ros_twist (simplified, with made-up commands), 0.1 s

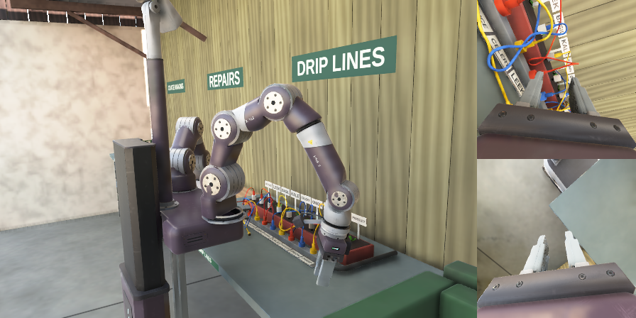R 205 -449 181, -12 19 -97, 52 85 10, 32. L 414 311 104, 100 -2 0, -1 -44 90, 47. Base. Camera -368 -1096 636, 46 87 -17, 88 -48 -4

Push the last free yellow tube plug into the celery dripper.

right_twist: {linear: {x: 0.000, y: 0.000, z: 0.000}, angular: {x: 0.00, y: 0.00, z: 0.00}}
right_gripper: {position: 0.032}
left_twist: {linear: {x: -0.020, y: -0.016, z: -0.021}, angular: {x: 0.67, y: 0.03, z: -0.40}}
left_gripper: {position: 0.047}
cmd_vel: {linear: {x: 0.000, y: 0.000}, angular: {z: 0.00}}
